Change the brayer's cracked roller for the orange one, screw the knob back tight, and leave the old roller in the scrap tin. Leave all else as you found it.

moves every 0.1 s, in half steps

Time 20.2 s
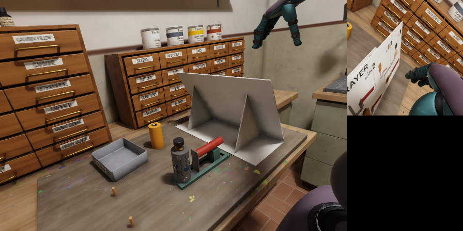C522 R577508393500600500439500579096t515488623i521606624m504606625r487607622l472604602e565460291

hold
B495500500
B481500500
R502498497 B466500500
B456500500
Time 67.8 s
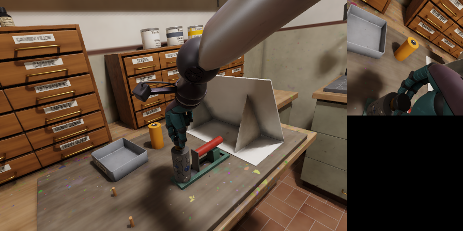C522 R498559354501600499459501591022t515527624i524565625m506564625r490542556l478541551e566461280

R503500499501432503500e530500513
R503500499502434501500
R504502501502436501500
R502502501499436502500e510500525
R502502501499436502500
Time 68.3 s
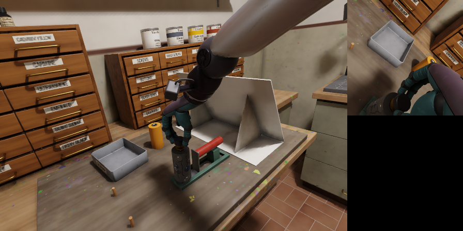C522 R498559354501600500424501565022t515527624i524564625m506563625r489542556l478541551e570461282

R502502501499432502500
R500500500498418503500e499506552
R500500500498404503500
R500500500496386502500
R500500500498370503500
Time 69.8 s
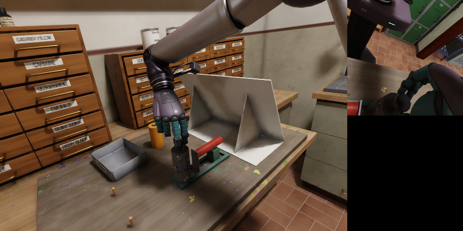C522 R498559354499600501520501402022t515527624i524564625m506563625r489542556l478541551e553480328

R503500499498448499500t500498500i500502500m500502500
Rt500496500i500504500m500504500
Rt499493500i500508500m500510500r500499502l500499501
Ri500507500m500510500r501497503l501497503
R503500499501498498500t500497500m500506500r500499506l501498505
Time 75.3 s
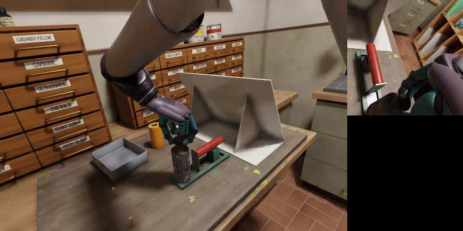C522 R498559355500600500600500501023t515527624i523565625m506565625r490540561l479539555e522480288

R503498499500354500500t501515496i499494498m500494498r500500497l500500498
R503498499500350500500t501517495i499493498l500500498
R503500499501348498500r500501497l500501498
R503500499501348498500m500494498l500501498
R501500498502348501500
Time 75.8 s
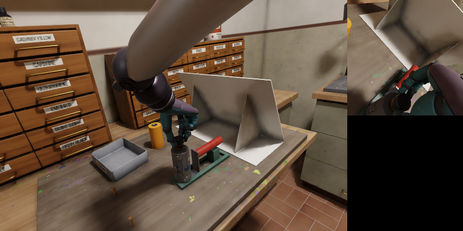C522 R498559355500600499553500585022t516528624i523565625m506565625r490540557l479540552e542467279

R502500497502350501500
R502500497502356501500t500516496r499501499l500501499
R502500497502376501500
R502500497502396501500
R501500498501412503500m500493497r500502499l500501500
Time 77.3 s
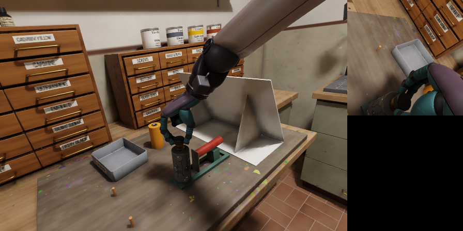C522 R498559354502600501403501525022t515528624i523566625m506565624r490543556l478542551e570461288

R498500499496370502500e480526609
R498500499496358502500
R500500500496352502500
R503500499496350502500
R503500499494352501500
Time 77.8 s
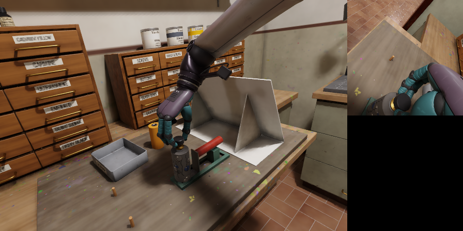C522 R498559355501600502417502444022t515528624i523566625m506565624r490543556l478542551e565467309

R503500499494364501500
R503500499496384499500
R503500499496412499500
R502500497497440498500
R502496497497466498500
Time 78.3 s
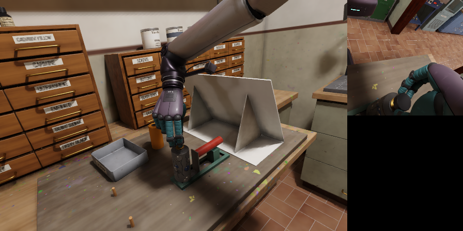C522 R498559355500600501480501402022t515528624i523566625m506565624r490543556l478542551e558476324

R502492497
R501488498
R503486499
R503490499500498500500
hold
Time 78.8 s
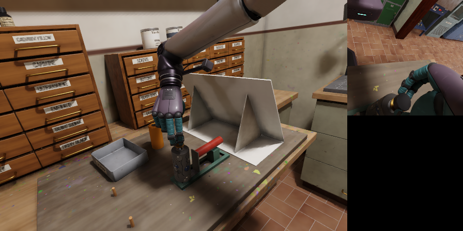C522 R498557355500600500484500401022t515528624i523566625m507565624r490543556l478542551e557476324

hold
hold
R501498498
hold
R501498498
Rt500516495i500493498m499493498
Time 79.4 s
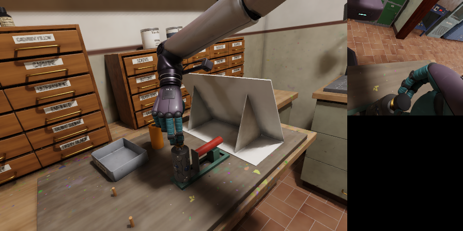C522 R498557355500600500485500401022t515528624i523566625m507565624r490543556l478542551e557476324

R502496497
hold
hold
hold
R503494499500504500500
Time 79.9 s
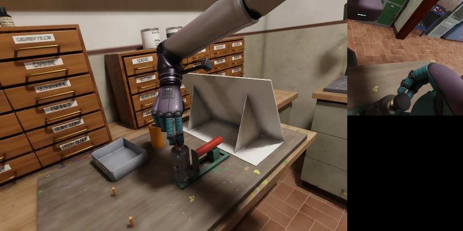C522 R498557354500600500485500401022t513529624i525566625m506565625r490543556l478542551e557476324

R500488500500508500500
R497476498500514500500
R490468493500520500500
R472468484500530500500t503515496
R451476472500536500500
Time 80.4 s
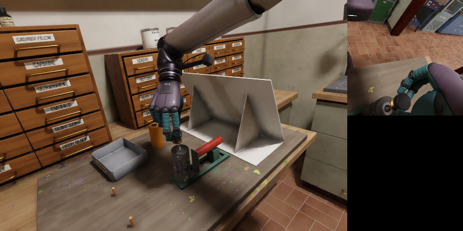C522 R497554354500600500477500403022t513529624i525566625m506565625r490543556l478542551e558475322

R430496461499542502500
R417520455499544502500
R419548456500544500500
R426572460500542500500
R437592465502538501500
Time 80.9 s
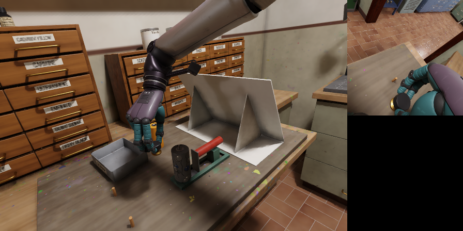C522 R483556347501600500451500413022t514529624i525566625m506565625r490543556l478542551e555474320

R447604472501534503500e466516511
R461610476501528503500
R472612484502522501500
R483604489
R493592493
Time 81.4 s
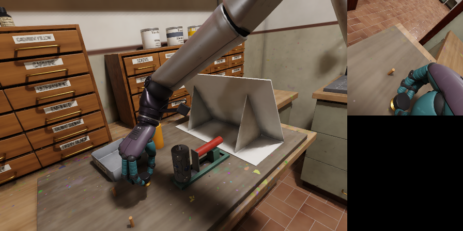C522 R473578342501600500434500425022t514529624i525566625m506565625r490543556l478542551e549478323

R501570496t503515496i498492498
R502550497
R503530499
R503520499t502511497i499494499m500495498
Rt500504499i500498499m500498499
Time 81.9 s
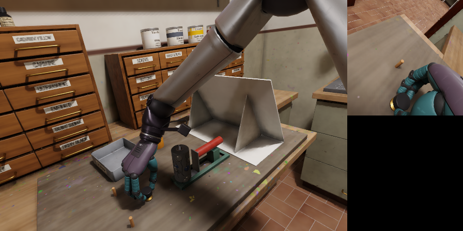C522 R472588342500600500433500425022t515529624i524566625m505565625r490543556l478542551e546482327

Rt499499500i500501500m500501500
Rt499497500i500503500m500504500
Rt500495500i500505500m500505500
Rt500489500i500511500m500511500r500500503l501498502
Rt501491500i499507500m501508500r500499504l500499503
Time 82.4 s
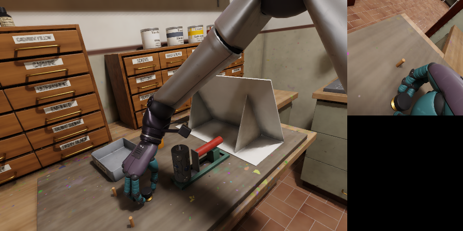C522 R472589342500600500433500425034t514523624i525572625m505571625r490543556l478541552e546483328

Rr500498507l501498506
Rt500499500r500499504
Rr500501504l500500503
Rr500500502l500500502
Rr500500502l500500502
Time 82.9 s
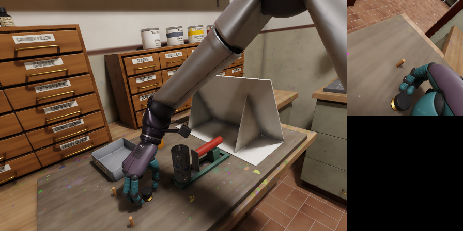C522 R473589342500600500433500425044t515517624i524576625m506576625r490542563l478540557e546483328

hold
Rr500499501
Rr500499501
hold
Rr500500501
R503496499t500493500i500506500m500506500
R503490499t500488500i500512500m500512500
R503478499
R504454501502502504500
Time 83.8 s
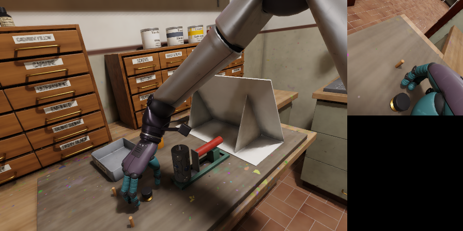C522 R473588342500600500433500425066t515507624i524587625m506587625r490541566l478539559e546482327

R511430502507504507500
R524406504514508514500
R539388507523512523500
R553380511531516530500
R565382514536520536500
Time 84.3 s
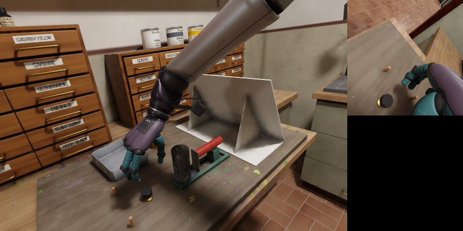C522 R478569343488598513428501430068t515506624i524588625m506588625r490541566l478539559e558471315

R582402521540522538500
R598428526541522536500
R603466532539520531500
R599498535536516526500
R576532534527512518500
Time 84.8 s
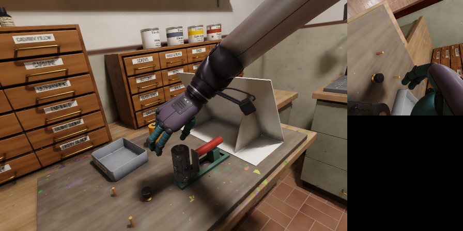C522 R494558350470587540420500440068t515506624i524588625m506588625r490541566l478539559e573462292

R551552529518508512500
R526562519
R511560512
R503548507
R501532503
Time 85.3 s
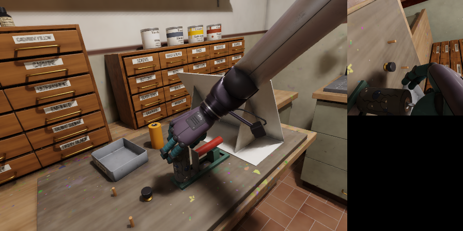C522 R499569354468583546418500442068t515506624i524588625m506588625r490541566l478539559e574463297

hold
R501508498
hold
hold
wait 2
R500498500t500506500i500494500m500495500
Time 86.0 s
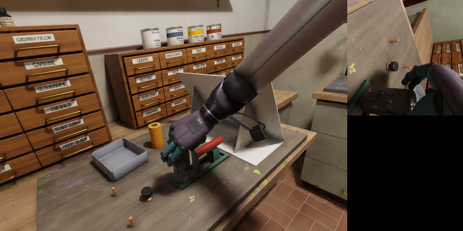C522 R498570354468583546418500442068t515506624i524588625m506588625r490541566l478539559e574463300

R499498502t500507500
Ri500494500m500495500
R499498502t500505500i500494500m500495500
Rt500504500
Rt500504500i500495500m500495500
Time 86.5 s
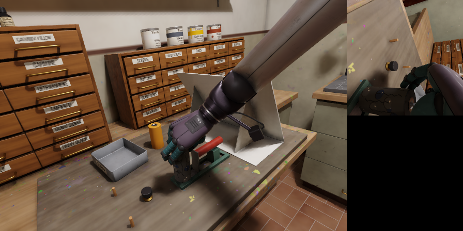C522 R498570354468583546418500442052t515513624i524580625m506581625r490541566l478539559e574463300

Rt500504500i500495500m500496500
Rt500499500m500496500
Ri500501500m500496500
Rm500496500
Rm500499500
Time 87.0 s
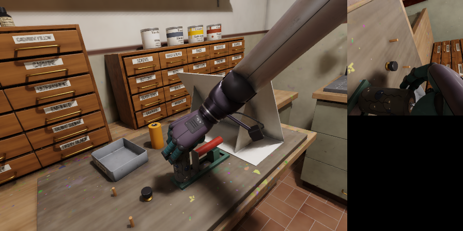C522 R498570354468583546418500442048t515513624i524577625m506575625r490541566l478539559e574463300

Rt501509500i500496500m500498500r500500499
Rt501518498i499491499m500494499r500500497l501500498
Rt502523496i499488498m500490497
R504496498t501521496r500500497l501500497
R504492498t501522495i499488498m499488496r500500497
